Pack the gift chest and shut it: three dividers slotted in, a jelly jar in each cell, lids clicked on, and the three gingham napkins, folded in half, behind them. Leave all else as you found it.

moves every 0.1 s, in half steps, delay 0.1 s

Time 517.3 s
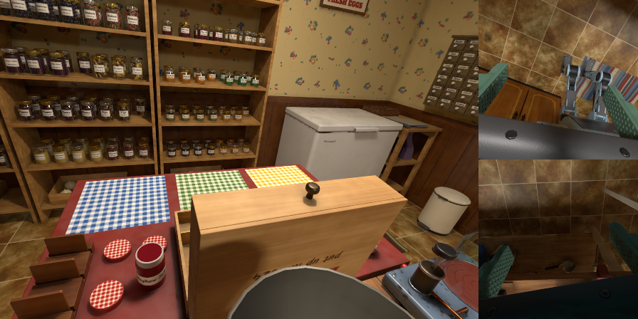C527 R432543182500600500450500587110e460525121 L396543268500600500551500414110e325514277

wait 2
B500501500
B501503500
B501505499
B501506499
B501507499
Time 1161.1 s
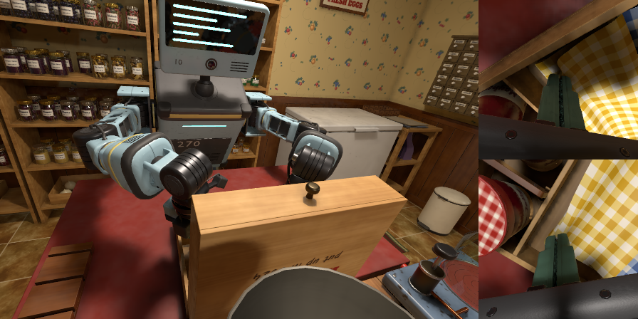C527 R486612348507598517591501458001e421570382 L536612365484598509456501410002e567569433

L500500500
hold
hold
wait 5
R499500501501500501514 L500500500500500500514
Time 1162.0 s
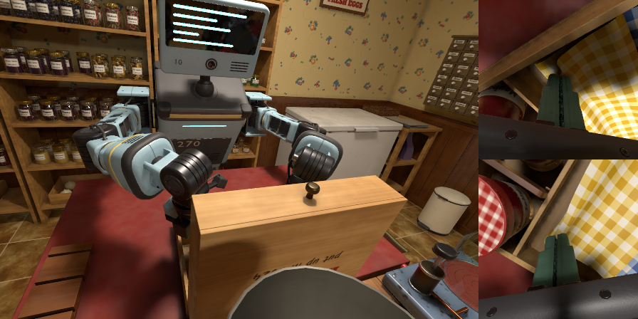C527 R486612348507598517590501457001e421570382 L536612365484598509456501410002e567569433

R499500501501500501513 L500500500500500500513
hold
hold
hold
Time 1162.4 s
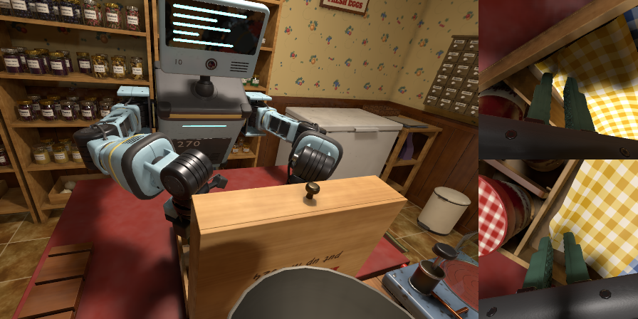C527 R486612348506598518590502457014e421570382 L536612365484598509456501410015e567569433

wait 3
R501496499 L500494500
R501488499 L500486500
R500474500496500499500 L501474499499500499500
R500460500493502499500 L501460499494500497500
R500452497490502496500 L501450499490498496500
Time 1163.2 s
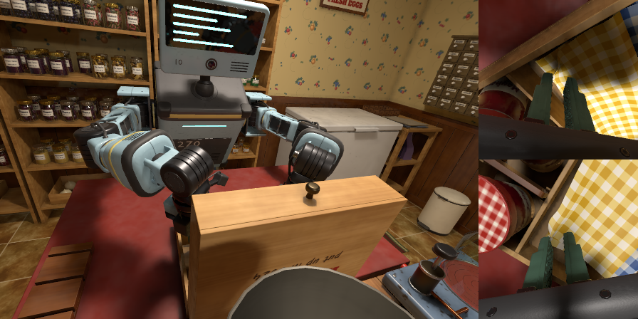C527 R486608348507598516590501457014e420567382 L537608364484598508456501410015e567566433

R498450496486502495500 L503450497486498495500
R498454496486502495500 L503454497486498495500e518468516
R499466499490502496500 L503466500487498496500e516478515
R500478500494500497500 L501480499e510492510
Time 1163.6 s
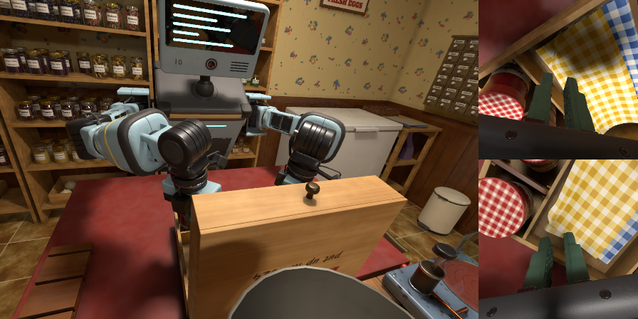C527 R486598347510599506590493456014e417562382 L537597364488599498457493410015e571561436

L501492499499500499500e503498503
L500498500e500498500
L500500500500500500500
R500500500
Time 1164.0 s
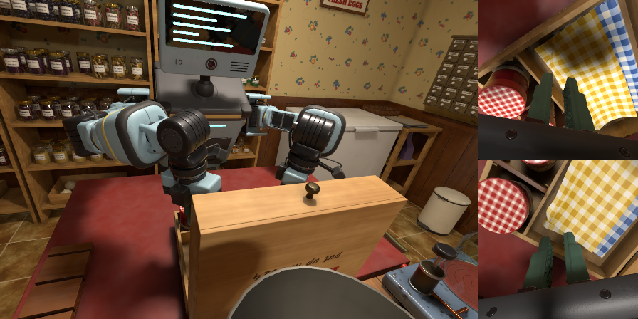C527 R486596347511599505590492456014e416561382 L537595364489599496457492410015e571560436

R501494499497500500528 L501496501500502500540
R504480501494496500500 L503484506497504500540
R507464501491492498500 L506470511494506500540
R511446502487490496500 L511458518493510499530
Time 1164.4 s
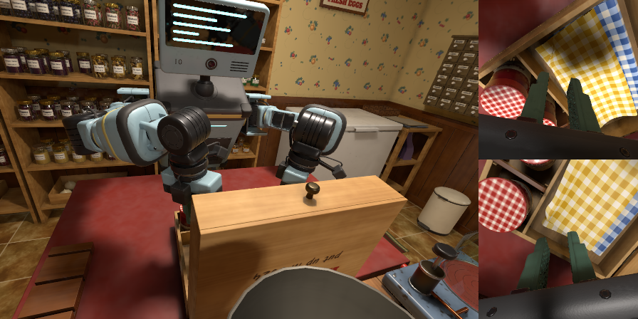C527 R486594347511599503590491457029e417560383 L537594364489599495456491411030e571559437

R516436501481488496500 L514450524491512498500
R521434495474484498500 L515444531489516498500
R524444489472484501500 L517450540487520496500
R526454486469486501500 L517462549488524495500
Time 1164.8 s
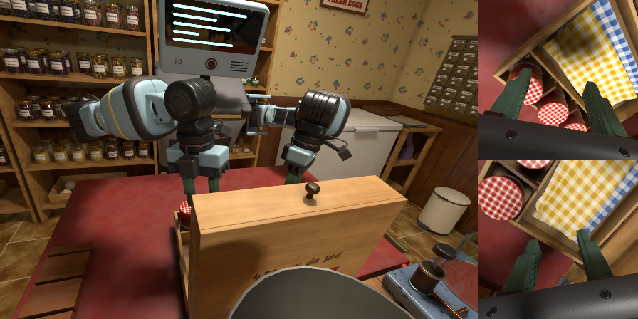C527 R490579346514598487594483470042e419551385 L541582371489599488446484418060e579554444

R528462482468488503500 L516474553488526495500
R527464479466488504500 L514478556488526495500
R530462479465488503500 L514480559488526495500
R530460482465488503500 L514480559488526495500
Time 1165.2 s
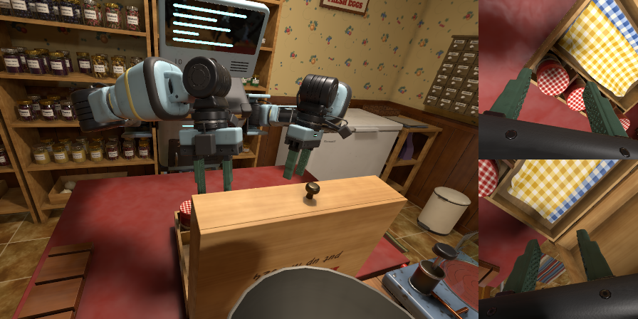C527 R496571342514594468596480483042e422547386 L544576381490598482432480430060e587554451

R529462480466488504500 L514480559488526495500
R530462482463488504500 L514482559488528495500e536500552
R530462482463488504500e509476511 L514482559488528495500e530498555
R530462482466488504500 L514482559488526495500
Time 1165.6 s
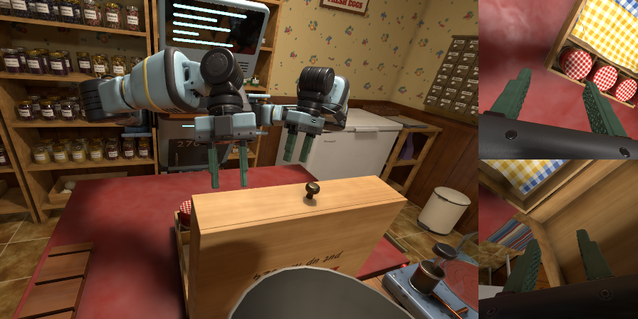C527 R503562338515580442598481499042e425541389 L547572396490596473416477450060e597555466

R530460482466488504500 L514480559487526493500
R530462482465488503500 L514482559487528493500
R530458482465488503500 L512482560488528495500
R529460483466488504500 L514480559488526495500
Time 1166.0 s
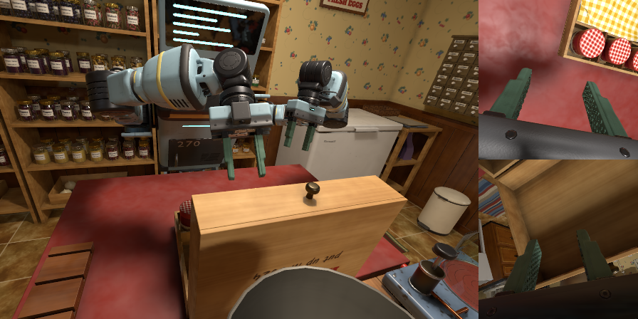C527 R510553334520563425598485513042e428538392 L550567409488593466407477471060e604556478

R531460485465488503500 L514480559488526495500
R531458485465486503500 L512482560488528495500
R529458486468488503500 L512482558488526495500
R528464488470490503500 L510484551488522495500
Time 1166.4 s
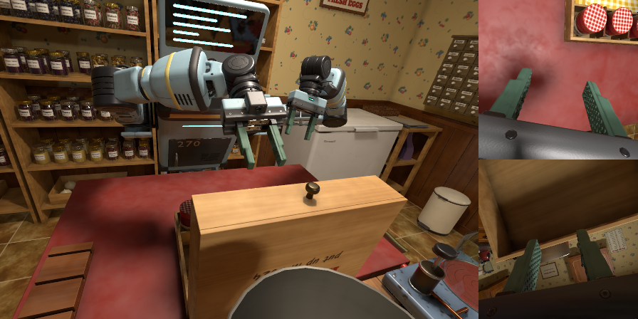C527 R516545331525545414597492525042e429537393 L553564421484591461403479491060e607558487

R524472489476490502500 L509488541493518496500
R515480492482492502500 L507490531496514496500
R510486495489496500500 L504494520497510497500
hold
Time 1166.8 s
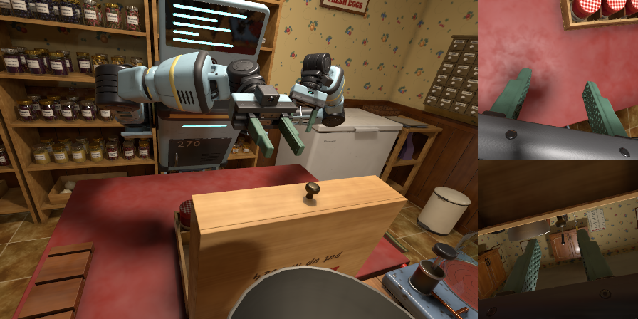C527 R521538328531529409595500532042e430536393 L555560430481588457402482506060e609560497

L501500501
hold
R499500499
hold
hold
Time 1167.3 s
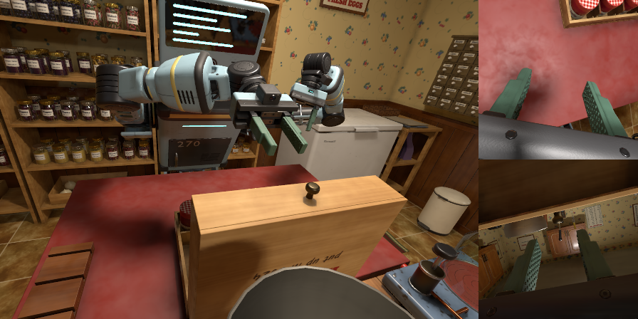C527 R522537328531528409595500533042e431536394 L555560431481588457402483508060e609560498

R501502493
R505504483
R509508473
R513510466
R515512457
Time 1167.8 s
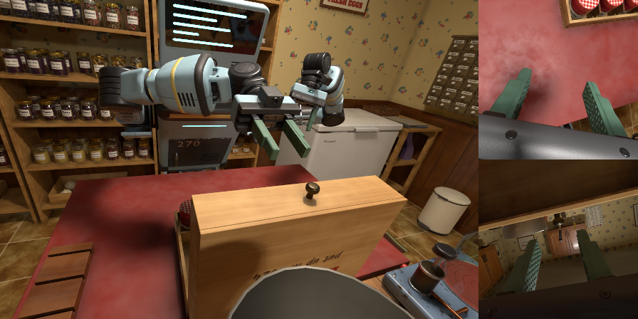C527 R523538325531528409595500532042e433537393 L555560431481588457402483508060e609560498

R515510451
R517512453
R514510458
R512508470
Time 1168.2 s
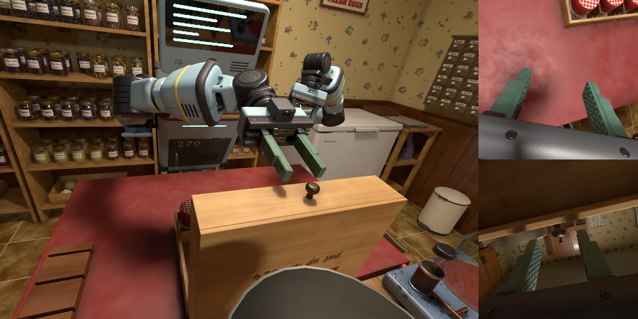C527 R526541314531528409595500532042e440541395 L555560431481588457402483508060e609560498

R508504480
R504502490
R500500497499500499500
R500500500
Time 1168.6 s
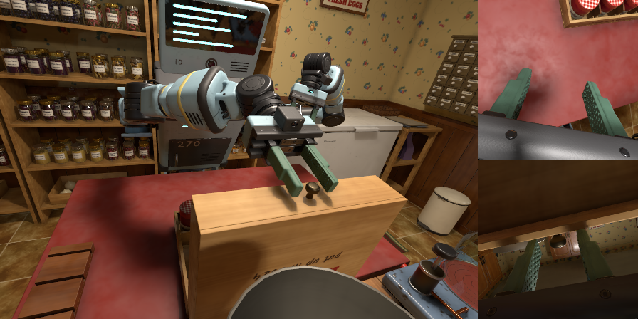C527 R528542309531528409595500532042e445544396 L555560431481588457402483508060e609560498

hold
R500500500500500500460
R501500499500500500460
R503502497500500500460
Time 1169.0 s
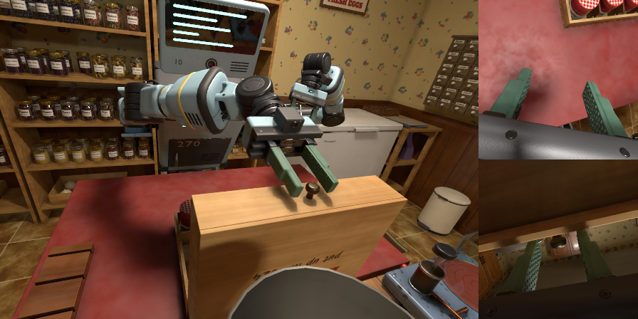C527 R528542309531527409595500532028e445544396 L555560431481588457402483508060e609560498

R503502497500498500472
hold
R500502497500500500500
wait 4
R499500504
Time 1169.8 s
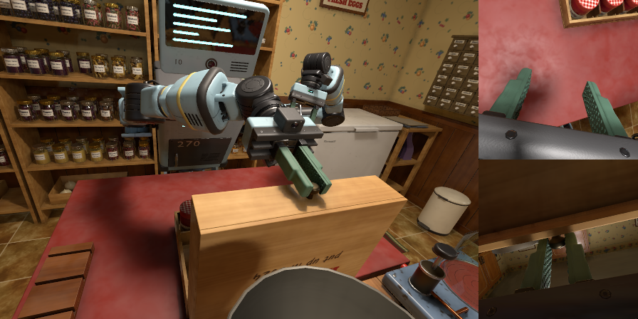C527 R528542309532527409594500533017e445544396 L555560431481588457402483508060e609560498

R496498513501502501500
R492496523
R488496530501500501500
R487496537503500500500
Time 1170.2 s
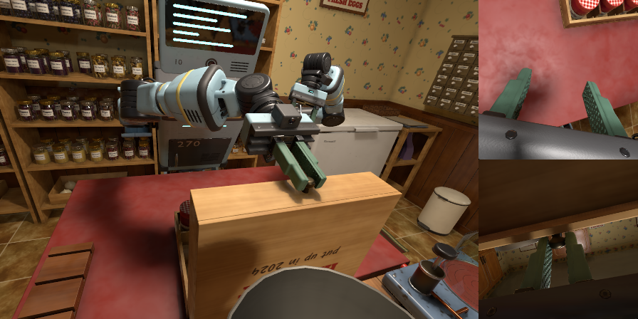C527 R527541313531528409595500532017e443543395 L555560431481588457402483508060e609560498

R486498539504500501500
R487500540
R486500542504500501500
R486502542
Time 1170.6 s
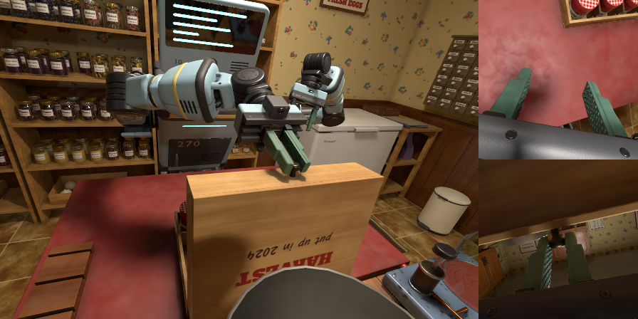C527 R524541321531529410595500532017e436539394 L555560431481588457402483508060e609560498

R486504539503500503500
R486506539503500503500
R485508540
R486508539504500501500
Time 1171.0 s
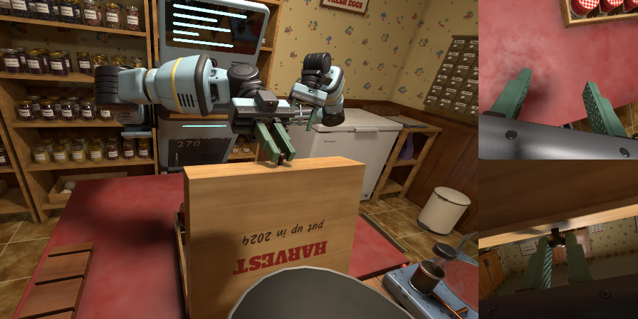C527 R521542331530532410595501532017e430536393 L555560431481588457402483508060e609560498

R486510539
R486512539504500501500
R486514539
R487514537
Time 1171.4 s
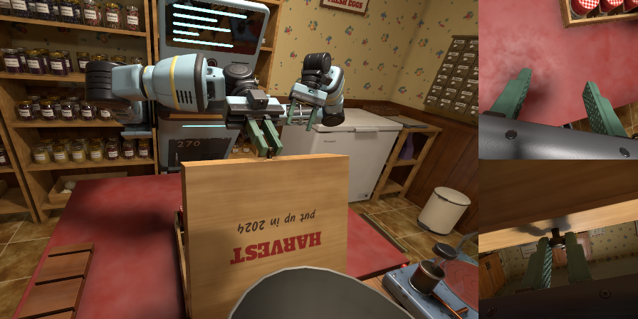C527 R518544340530534411595500532017e425535393 L555560431481588457402483508060e609560498

R487516537504500501500
R487518537
R486518536504500501500
R487520534
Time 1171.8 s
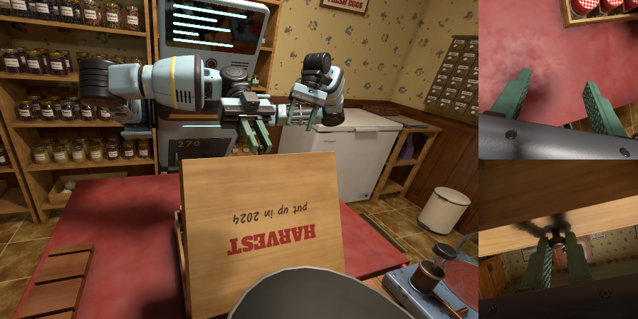C527 R514548350530536412595500532017e422534392 L555560431481588457402483508060e609560498

R487520534
R488520530503500503500
R491518524
R492512517503500500500
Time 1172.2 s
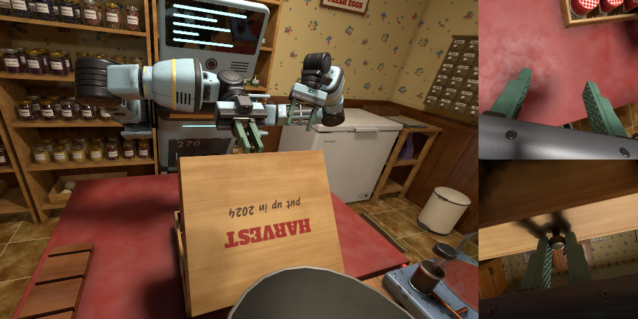C527 R512552356530538412595500532017e420534392 L555560431481588457402483508060e609560498

R495508512
R497504503
R499502501
hold
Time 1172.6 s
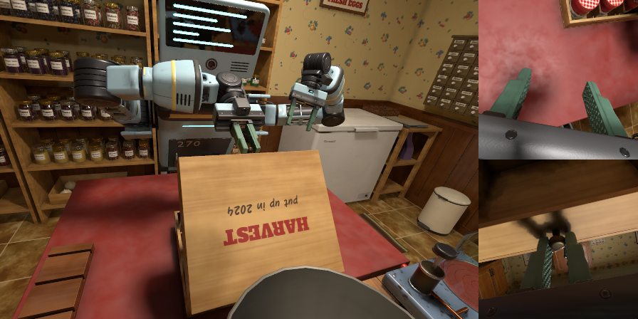C527 R511553358530538413595500533017e420534392 L555560431481588457402483508060e609560498

hold
R499504504
R496510510501500501500
R494516519
R491520524501500501500
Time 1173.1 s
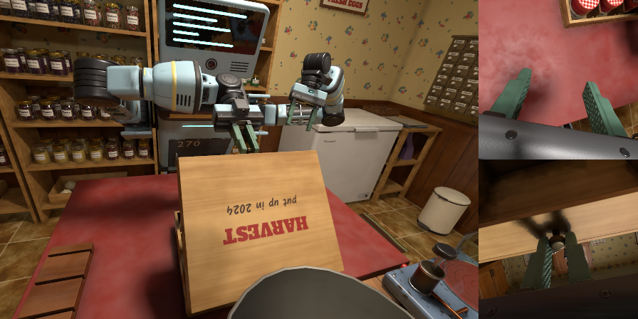C527 R511555360530539413595500533017e420534392 L555560431481588457402483508060e609560498

R490526529504500501500
R490530532
R490532532503500503500
R488534530503500503500
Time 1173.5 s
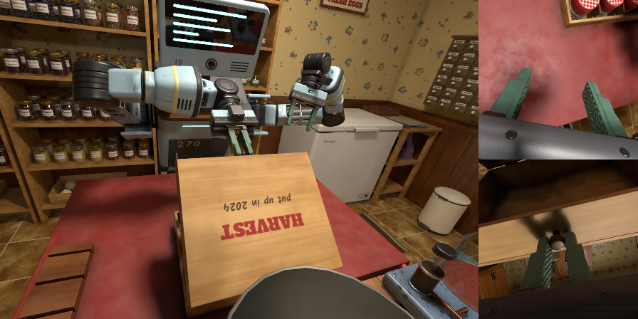C527 R508561367530541414595500533017e419535391 L555560431481588457402483508060e609560498

R490536529
R491536527503500500500
R490538526504500501500
R491538524504500501500
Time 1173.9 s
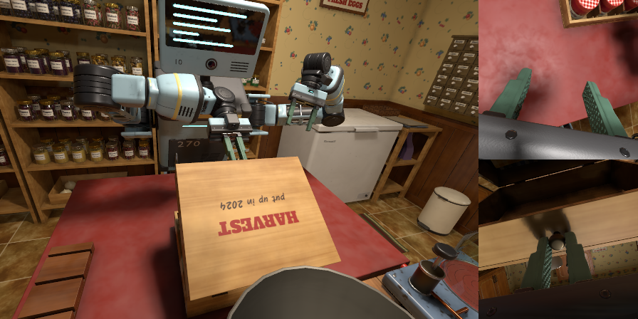C527 R506568373529543415595500533017e420537391 L555560431481588457402483508060e609560498

R491540524504500501500
R492540523
R492542520503500503500
R492542520
